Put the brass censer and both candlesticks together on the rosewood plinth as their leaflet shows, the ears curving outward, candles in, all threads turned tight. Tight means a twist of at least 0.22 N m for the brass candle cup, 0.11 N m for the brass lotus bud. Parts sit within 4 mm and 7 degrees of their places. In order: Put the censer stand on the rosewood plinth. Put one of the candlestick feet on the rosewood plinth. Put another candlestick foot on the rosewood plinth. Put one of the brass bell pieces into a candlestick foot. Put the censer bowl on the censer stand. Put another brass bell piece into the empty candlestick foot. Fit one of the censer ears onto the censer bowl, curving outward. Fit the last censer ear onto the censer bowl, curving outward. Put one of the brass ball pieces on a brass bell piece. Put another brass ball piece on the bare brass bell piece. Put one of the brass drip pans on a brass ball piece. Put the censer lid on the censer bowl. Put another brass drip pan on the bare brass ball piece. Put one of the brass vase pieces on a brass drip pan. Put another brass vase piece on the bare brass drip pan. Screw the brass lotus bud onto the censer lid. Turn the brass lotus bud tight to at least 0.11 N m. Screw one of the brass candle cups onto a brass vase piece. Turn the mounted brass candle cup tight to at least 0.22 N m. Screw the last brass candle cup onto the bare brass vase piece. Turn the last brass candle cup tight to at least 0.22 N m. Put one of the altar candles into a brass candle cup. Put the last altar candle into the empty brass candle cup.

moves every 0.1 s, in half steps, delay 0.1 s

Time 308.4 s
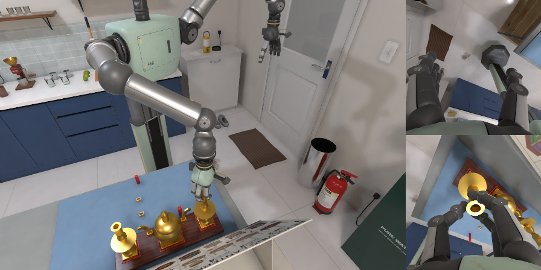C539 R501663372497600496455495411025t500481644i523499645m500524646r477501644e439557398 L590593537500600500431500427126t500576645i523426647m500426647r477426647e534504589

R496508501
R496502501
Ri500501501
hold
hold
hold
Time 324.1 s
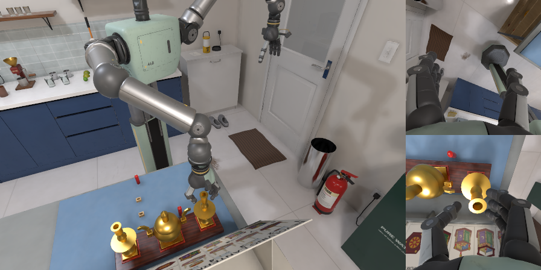C539 R499665370500600500582500557051t500467645i523532646m500536647r477531647e436559396 L589593537500600500431500427126t500576645i523426647m500426647r477426647e534504589

R497500496500392500500e509504502
R500498498500394500500m500497500e509508502
R500500498498394500500m500497500e509510504
R500498500498394500500e509508504
R500498502500394500500
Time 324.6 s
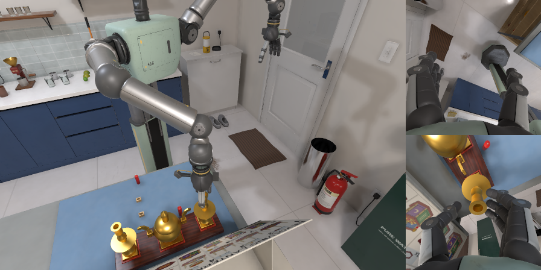C539 R500665370500600500496500600047t500467645i523532646m500532647r477531647e437560397 L589593537500600500431500427126t500576645i523426647m500426647r477426647e534504589

R500498502500392500500e509506504
R501498504500398500500e507512503
R498500502500436500500
R496498501500478500500
R496498501
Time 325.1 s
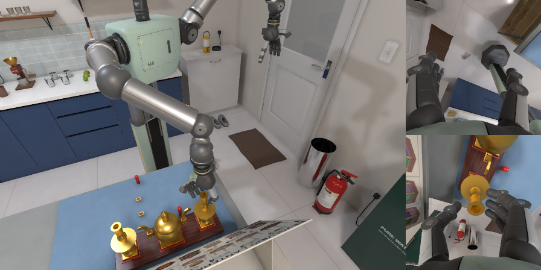C539 R501665370500600500427500568046t500467645i523532646m500532647r477531647e437560397 L590593537500600500431500427126t500576645i523426647m500426647r477426647e534504589

hold
R498500502500494500500t500502500i500499501m500498500r500498500
R501498506500456500500t500505500i500496501m500494500r500495500
R504498509500414500500i500495500e511500504
R502498510500396500500t500505500i500495500m500494500r500495500e509508506
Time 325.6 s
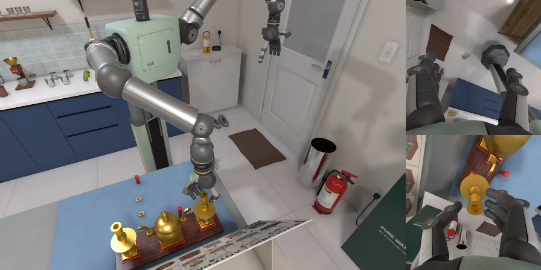C539 R501665371500600500409500541039t500471645i523529647m500527647r477527647e438559397 L590593537500600500431500427126t500576645i523426647m500426647r477426647e534504589

R499500506500394500500t500505500i500494500m500494500r500495500e507508503
R497498505500394500500t500505500i500495500m500494500r500495500
R497498505500392500500t500505500i500495500m500499499r500495500e504502501
R497498505500392500500t500505500i500494500m500500499r500495500
R495500505502396500500t500505500i500495500r500495500e504498501
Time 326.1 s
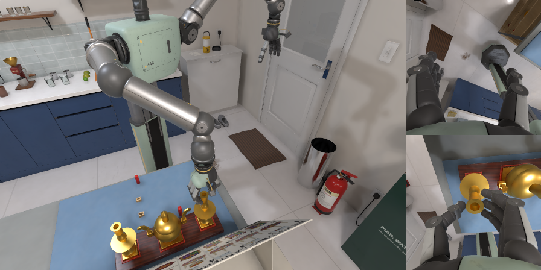C539 R501665372500600500416500445031t500477645i523522647m500525647r477520647e438559397 L589593537500600500431500427126t500576645i523426647m500426647r477426647e534504589

R496496503500406500500t500505500i500495500r500495500
R495500503500424500500t500505500i500495500r500495500
R495498503500456500500t500500499i500495500m500499500r500495500
Rt500499500i500495500r500495500
Ri500494500m500499500r500495500
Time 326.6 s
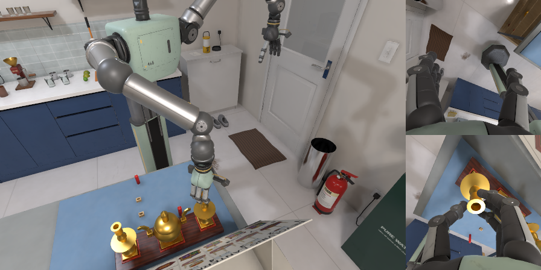C539 R501665373500600500458500409030t500480645i523514647m500527647r477513647e439556398 L590593537500600499431500427126t500576645i523426647m500426647r477426647e534504589

R496498501500504498500i500494500r500495500
Ri500494500r500495500
R498498500500502500500i500494500r500495500
R498500500500502500500t500502499i500499499m500498499r500499499
R496500501500504500500t500505499i500499499m500497499r500499499
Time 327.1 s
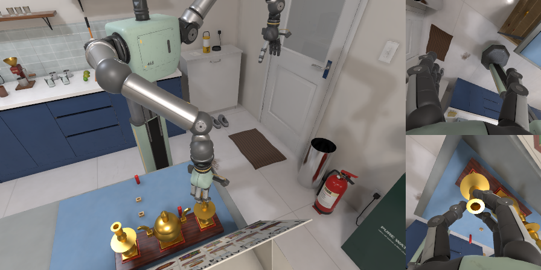C539 R501665373501600500456500410030t500479645i523507647m500527647r477507647e438556397 L589593537500600500431500427126t500576645i523426647m500426647r477426647e534504589

R496498501t500506498i500499499m500496499
R496498501500506500500
R498498500500526500500m500496499r500499499
R498498500500550500500m500495499
R498498498500576500500t500505498i500498499r500498499
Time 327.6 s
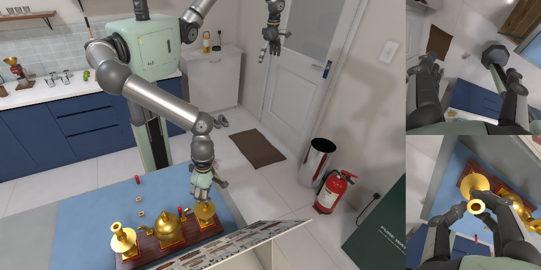C539 R501665373500600500444500417027t500481644i523507646m500526647r477506646e438557397 L590593537500600500431500427126t500576645i523426647m500426647r477426647e534504589

R498498498500598500500t500507498m500494499
R497498496500606500500
R497498496500608500500
R495498497500608500500i500498499r500499500
R495498497500608500500t500507497m500493498
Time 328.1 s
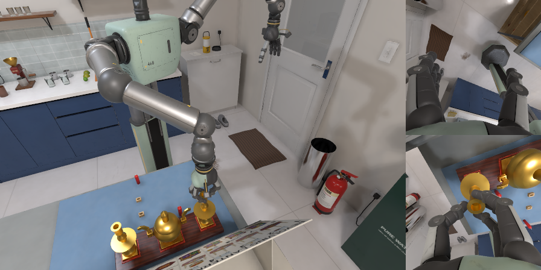C539 R502665372500600500400500505027t500482644i523506646m500526647r477505645e437565396 L590593537500600500431500427126t500576645i523426647m500426647r477426647e534504589

R493498497500606500500
R494498499500606500500t500508497e505510503
R494498499500608500500r500499499
R494496499500606500500t500509497i500498499m500492498r500498499e507500503
R492498500500606500500
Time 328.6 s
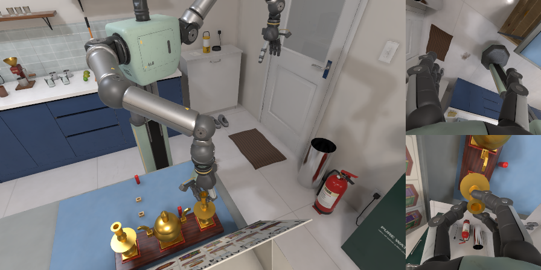C539 R501665371500600501442500581026t500482644i523505645m500526646r477504645e436568396 L590593537500600500431500427126t500576645i523426647m500426647r477426647e534504589

R492498502500606500500r500499500e503500504
R490498502500608500500e504498501
R492496502500608500500e502500502
R493498504500608500500e502502502
R493498504500608500500e504500501
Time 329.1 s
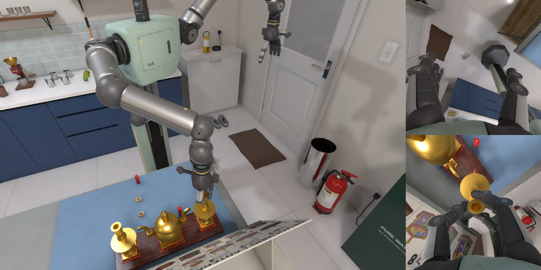C539 R500665371500600501545499589026t500483644i523505645m500526647r477504645e435567395 L589593537500600500431500427126t500576645i523426647m500426647r477426647e534504589

R493498506500608500500e502502502
R495498505500608500500e503504504
R495496507500608500500e504500501
R495498507498608500500e506502501
R497498507498608500500e507502503
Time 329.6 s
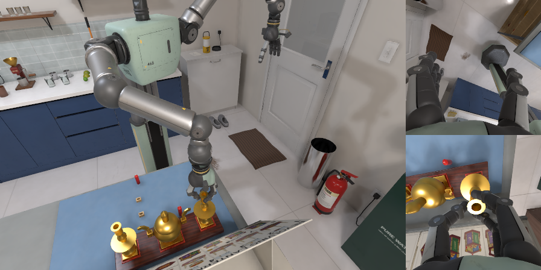C539 R499665372500600500600500510026t500483644i523505645m500526647r477504645e434567395 L589593537500600500431500427126t500576645i523426647m500426647r477426647e534504589

R497498507500610500500e509502502
R499496506500608500500e509504504
R499496506500606500500e509502504
R501498504500608498500
R501498504500606498500e506516501
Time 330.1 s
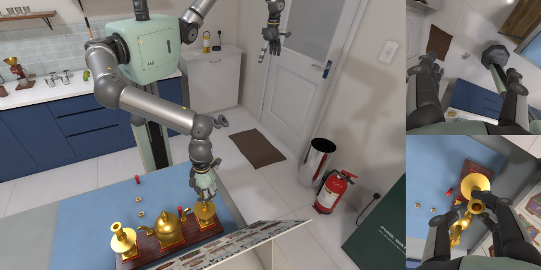C539 R500665373500600500561500421026t500483644i523505645m500527647r477504645e434568395 L590593537500600500431500427126t500576645i523426647m500426647r477426647e534503589

R498496502500594500500
R500498502500578500500i500499500m500490498r500498499
R498498500500546500500
hold
hold
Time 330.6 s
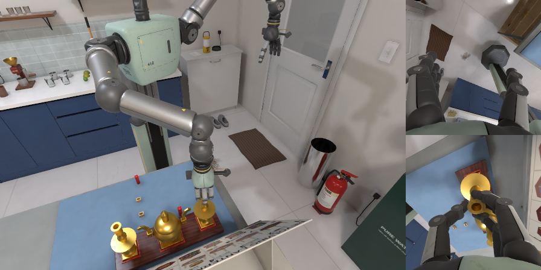C539 R500665373501600500510500400026t500483644i523505645m500527647r477503644e433571395 L590593537500600500431500427126t500576645i523426647m500426647r477426647e534504589

Rt500506498m500492498r500499500
R496498501500498500500t500502499i500499500m500497499r500499500
Rt500499500i500501500m500501500r500501500
R496498501500498500500
R496498501500496500500t500499500i500502500m500501500r500502500
Rt500499500i500502500m500501500r500502500
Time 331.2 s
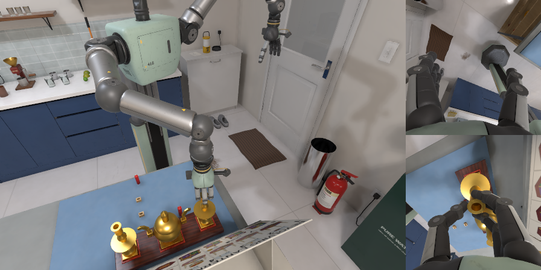C539 R500665373500600500511500401029t500481644i523505645m500528647r477503644e434571395 L590593537500600500431500427126t500576645i523426647m500426647r477426647e534504589

R496498501500498500500t500497500i500504500m500503500r500504500
R496498501500494500500t500492500i500512501m500506500r500512501
R496498501500474500500t500490500i500521501m500509500r500522501
R494498499500450500500t500488500i500523500m500511500r500523502
R494498499500422500500i500517500m500508500r500517501e507478505
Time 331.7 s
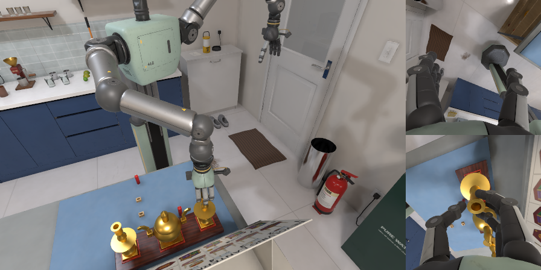C539 R500665373500600500526500403044t500474645i523520646m500535647r477518645e434570395 L589593537500600500431500427126t500576645i523426647m500426647r477426647e534504589

R493496497500404500500t500495500i500508500m500504500
R493496497500396500500i500502501m500500499
R495498497500394500500m500498500
R495498495500392500500m500497500
R495498495500392500500m500497500e513476505
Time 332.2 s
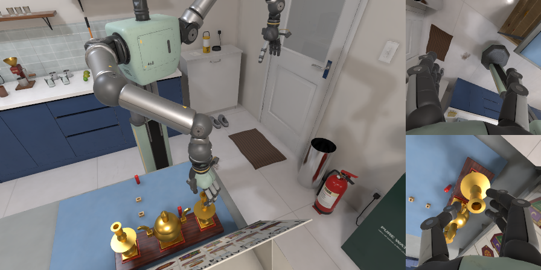C539 R499665372500600500588500452055t500467645i523531647m500540646r477531646e434565395 L589593537500600500431500427126t500576645i523426647m500426647r477426647e534504589

R495498497502394500500m500497500
R497496496500392500500m500497500
R497498495500394500500m500497500e511494504
R497500496500394500500m500497500e509504504
R499500496500394500500m500497500
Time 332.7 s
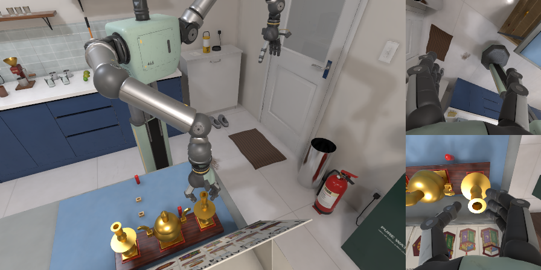C539 R499665370500600500582500557050t500467645i523531647m500535646r477531646e436560396 L589593537500600499431500427126t500576645i523426647m500426647r477426647e534504589

R500498498500392500500m500497500e511504506
R500496498500394500500m500497500e509508504
R498500500500394500500e506508501
R500500500500394500500e511506506
R500498500500392500500e511504506
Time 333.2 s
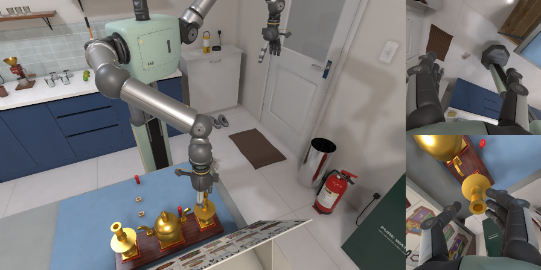C539 R500665370500600500507500600047t500467645i523531647m500532647r477531646e437560396 L589593537500600500431500427126t500576645i523426647m500426647r477426647e534504589

R500498502500392500500e509506502
R501498504500400500500
R498498502500436500500e506506501
hold
hold
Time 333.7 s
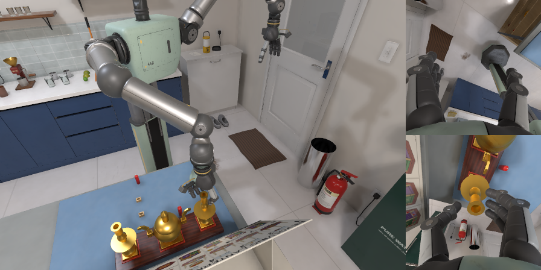C539 R501665370501600500428500569046t500467645i523531647m500531647r477531646e438560397 L590593537500600500431500427126t500576645i523426647m500426647r477426647e534504589

hold
R501500506500456500500t500503500i500496500m500497500r500497500
R504500509500410500500t500505500i500495500m500495500r500496500e513500505
R502498510500394500500i500495500m500495500r500496500e509502502
R499500506500394500500t500505500i500495500m500495500r500496500e506506501
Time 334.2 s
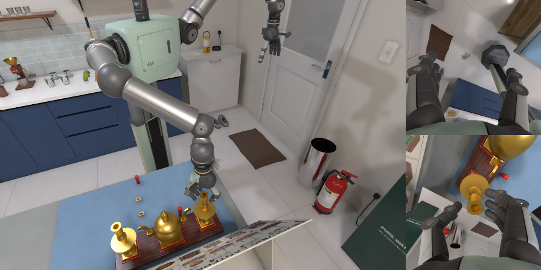C539 R502665371501600500405500532041t500470645i523528647m500528647r477528646e438560397 L590593537500600500431500427126t500576645i523426647m500426647r477426647e534504589

R497500507500392500500t500505500i500495500m500495500r500496500e504508499
R495498505500394500500i500495500m500499500r500496500
R495498505500392500500t500504500i500495500m500501500r500496500e504498501
R495498505500392500500t500504500i500495500m500501500r500496500
R495500503500406500500t500504501i500495500r500496501
